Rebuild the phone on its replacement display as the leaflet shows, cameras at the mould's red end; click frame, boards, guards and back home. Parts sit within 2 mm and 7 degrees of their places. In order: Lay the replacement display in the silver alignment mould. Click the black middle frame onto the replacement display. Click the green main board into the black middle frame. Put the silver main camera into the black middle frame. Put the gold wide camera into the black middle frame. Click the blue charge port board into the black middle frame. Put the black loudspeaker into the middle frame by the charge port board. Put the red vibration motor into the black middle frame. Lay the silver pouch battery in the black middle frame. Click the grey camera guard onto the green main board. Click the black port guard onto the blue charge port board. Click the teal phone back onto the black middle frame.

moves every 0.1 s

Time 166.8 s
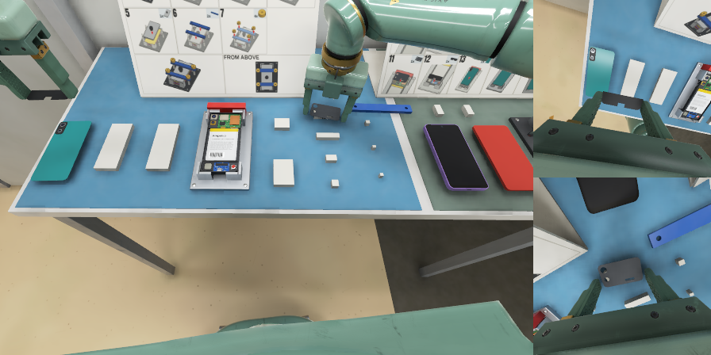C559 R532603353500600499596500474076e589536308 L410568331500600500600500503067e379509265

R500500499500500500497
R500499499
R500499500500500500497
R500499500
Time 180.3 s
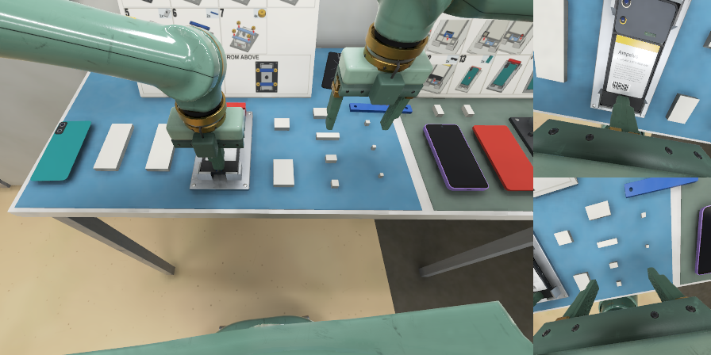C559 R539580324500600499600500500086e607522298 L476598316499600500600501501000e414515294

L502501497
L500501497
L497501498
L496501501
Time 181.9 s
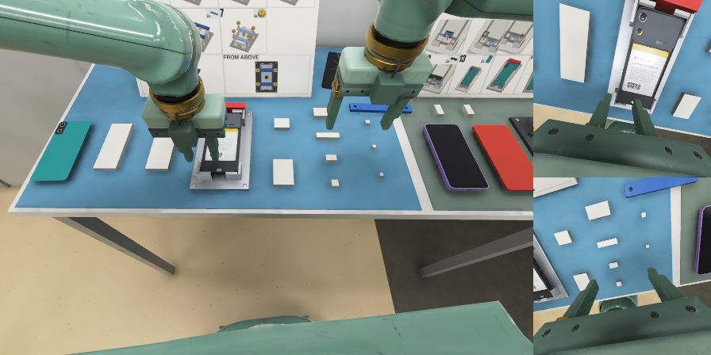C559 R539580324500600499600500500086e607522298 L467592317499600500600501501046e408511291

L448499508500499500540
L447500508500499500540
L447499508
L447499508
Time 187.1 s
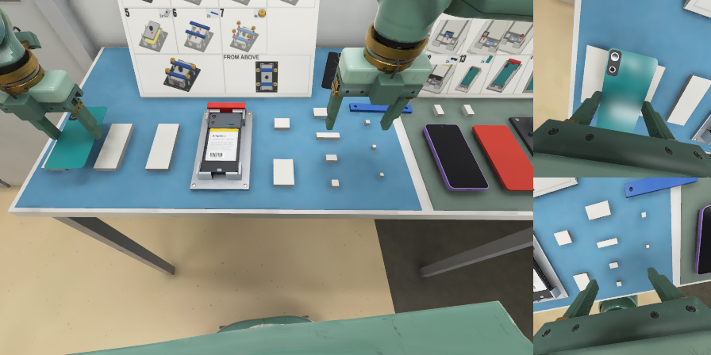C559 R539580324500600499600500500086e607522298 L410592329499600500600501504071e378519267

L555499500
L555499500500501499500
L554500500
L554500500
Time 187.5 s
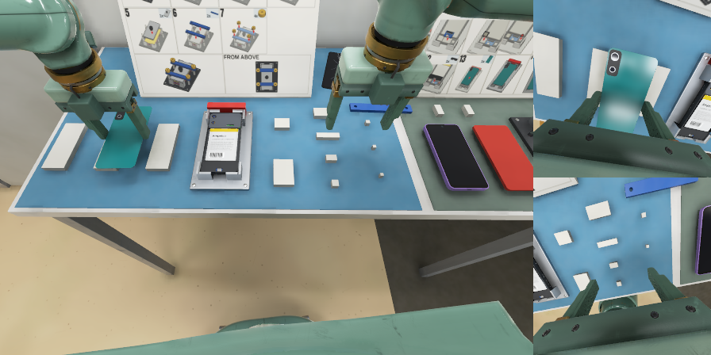C559 R539580324500600499600500500086e607522298 L433592330499600500600501502071e388516278

L554499500
L555499500500501500500e535493524
L554499500e538494523
L554499500500501499500e539497521
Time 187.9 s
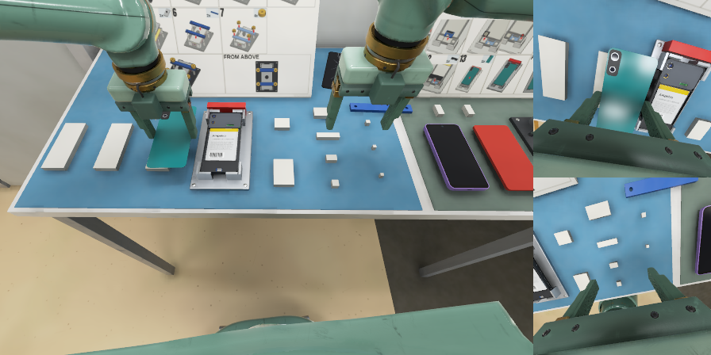C559 R539580324500600499600500500086e607522298 L456592330498600500600502502071e403513289

L553501500e538500518
L544505500e534504515
L532509500e527505511
L517507500
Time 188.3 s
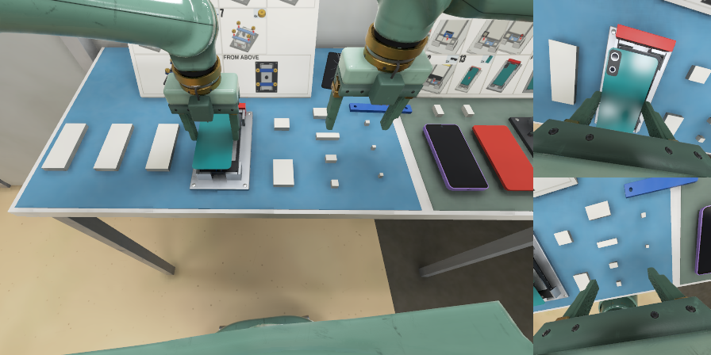C559 R539580324500600499600500500086e607522298 L475594331499600500600501501071e417515295

hold
hold
hold
hold
hold
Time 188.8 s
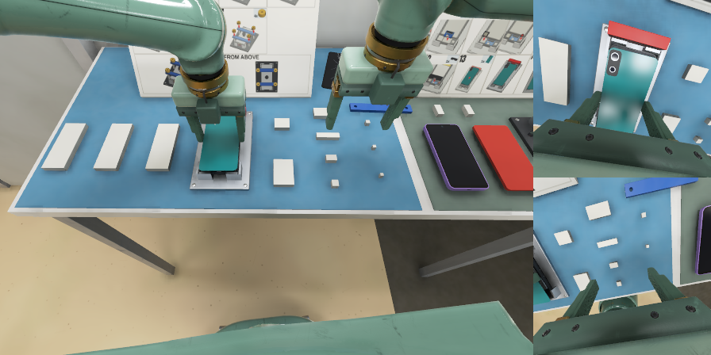C559 R539580324500600499600500500086e607522298 L476595331499600500600501501071e419515296

hold
L499499499
hold
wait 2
L500505503
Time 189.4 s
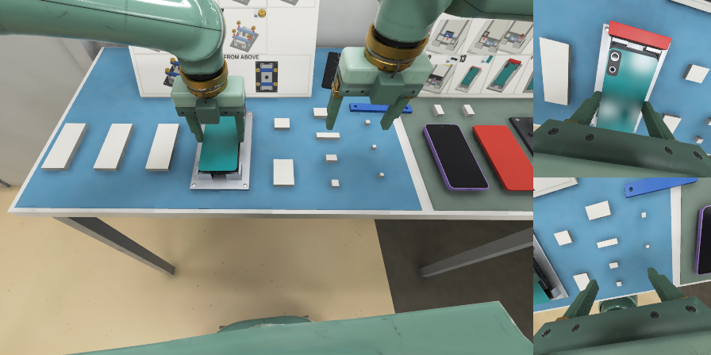C559 R539580324500600499600500500086e607522298 L476595331499600500600501501071e418515296

L500510505501501500500
L500508504
L500503501500500500514
L500500499500500500511
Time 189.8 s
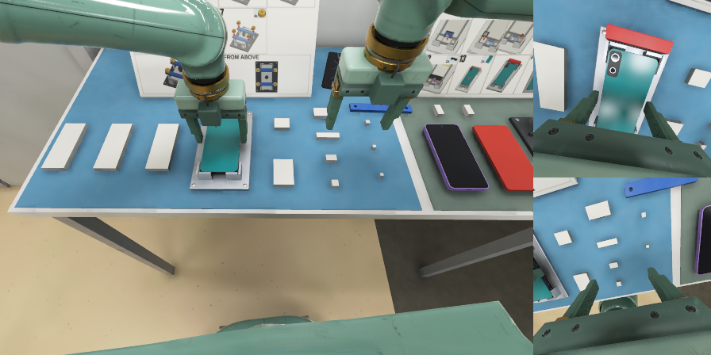C559 R539580324500600499600500500086e607522298 L476598332499600500600501500085e419517296

L500500499
hold
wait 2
L500496500
L500494500
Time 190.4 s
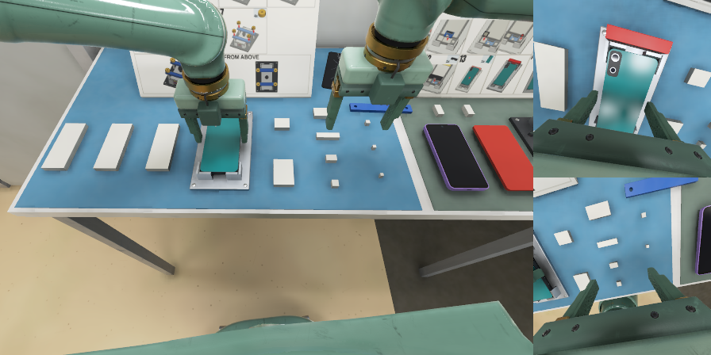C559 R539580324500600499600500500086e607522298 L476597332499600500600501500082e419517296

L500495499
hold
hold
L500500500500500500460
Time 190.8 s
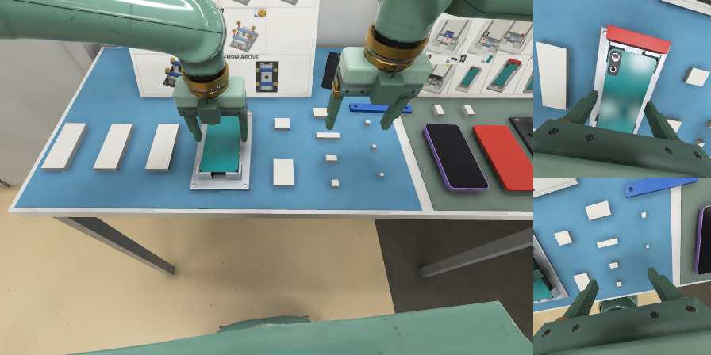C559 R539580324500600499600500500086e607522298 L476596332499600500600501500082e419516296

L500499500500500500460
L500499499500500500460
L500499499500500500460
L500500500500500500466
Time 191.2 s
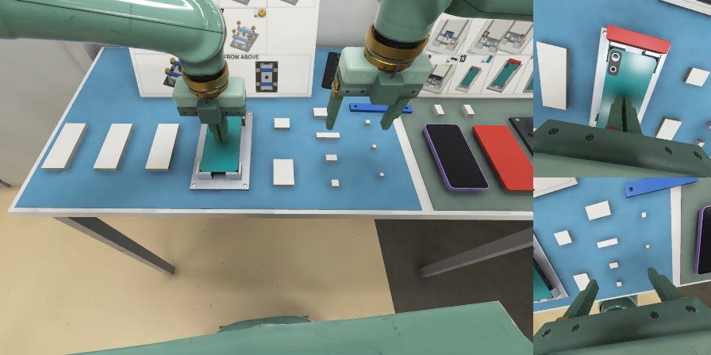C559 R539580324500600499600500500086e607522298 L476596332499600500600501500000e419516296

hold
L500500499
L500502499
L500505499
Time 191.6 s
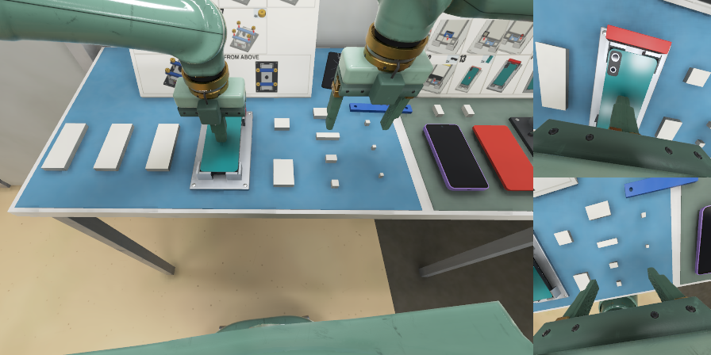C559 R539580324500600499600500500086e607522298 L476597332499600500600501500000e419516296

L500505499
L500504499
L500504499
hold
hold
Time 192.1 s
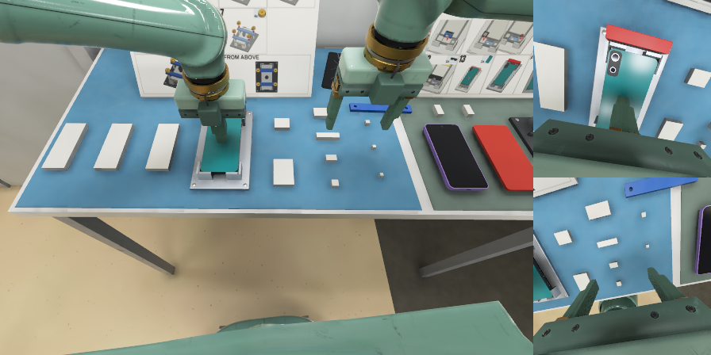C559 R539580324500600499600500500086e607522298 L476598333500600501600500500000e419517297

L494490498
L485478497500500500540
L470476496500500500540
L457484494500500500540
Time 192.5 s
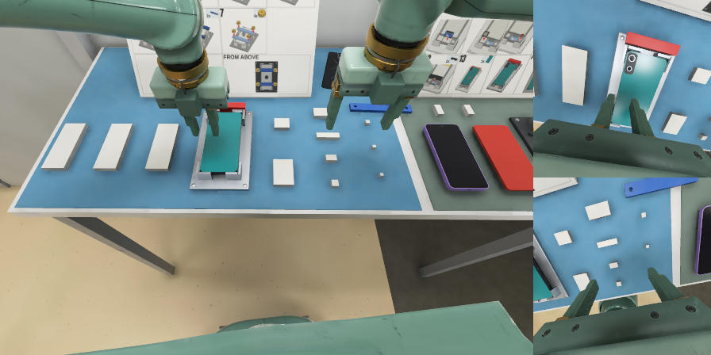C559 R539580324500600499600500500086e607522298 L467590331499600501600501500040e413513293

L451489493500500500540
L450490493499500500540
L450490493499500501518
L449490493
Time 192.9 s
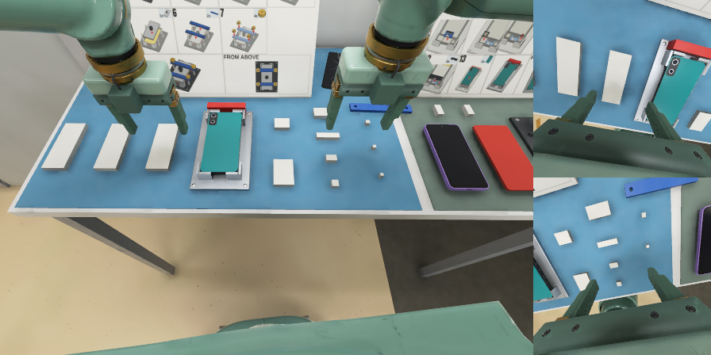C559 R539580324500600499600500500086e607522298 L446586328500600500600500500086e396511283

L449490493
L449490493
L450490493
L452490493
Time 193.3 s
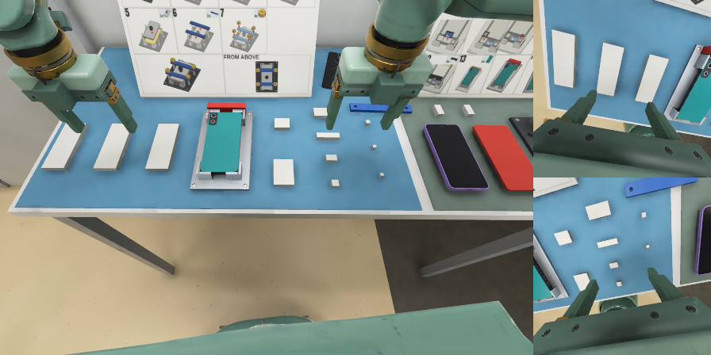C559 R539580324500600499600500500086e607522298 L425582325500600500600500500086e382512271

L460492494
L470494495
L484497498
hold
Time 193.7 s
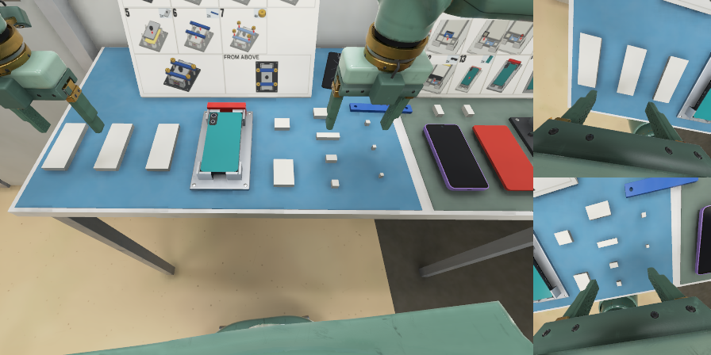C559 R539580324500600499600500500086e607522298 L414580324500600500600500500086e376513263

L500499500
hold
hold
hold
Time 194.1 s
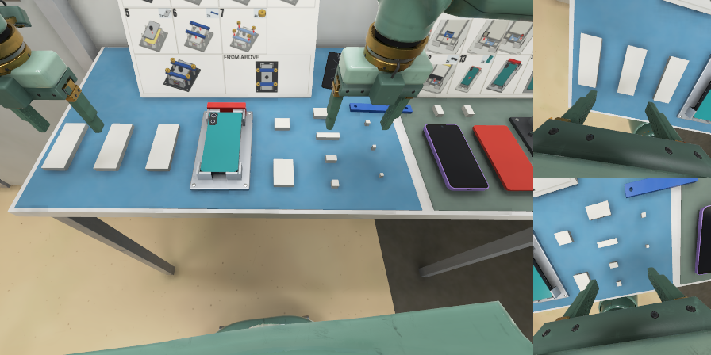C559 R539580324500600499600500500086e607522298 L414580323499600499600501500086e376513263

hold
hold
hold
hold
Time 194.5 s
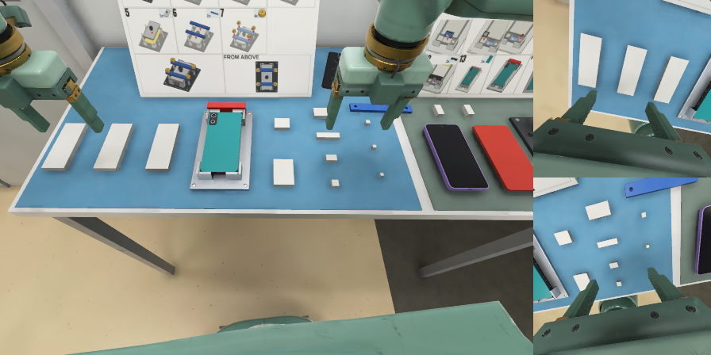C559 R539580324500600499600500500086e607522298 L414580323499600499600501500086e376513263

done
